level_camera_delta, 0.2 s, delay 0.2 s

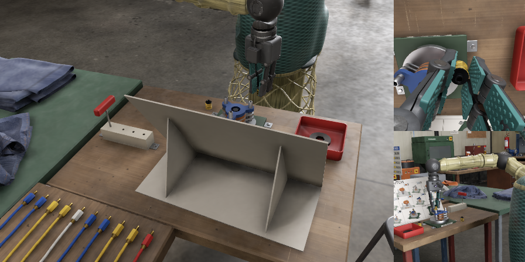R 145 521 843, 0 100 0, 73 0 -68, 18. Camera 658, -4 62 78, 100 7 0

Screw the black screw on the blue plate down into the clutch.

R478498490500409500483
